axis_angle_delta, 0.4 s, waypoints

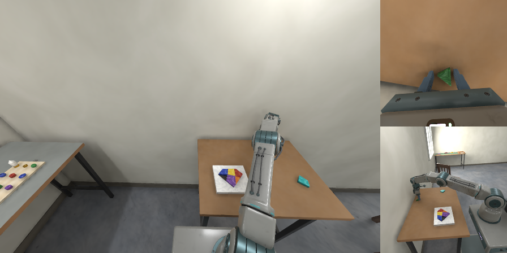R 679 -349 845, 0 0 -100, -28 96 0, 49. Base. Camera 10 152 1519, 79 2 -61, 2 -100 0

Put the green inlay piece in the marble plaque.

position: -0.1 0.0 0.0; rotation: 0.45 0.11 0.89 0.1; gripper: 2.9
base: 0.0 0.0 0.0
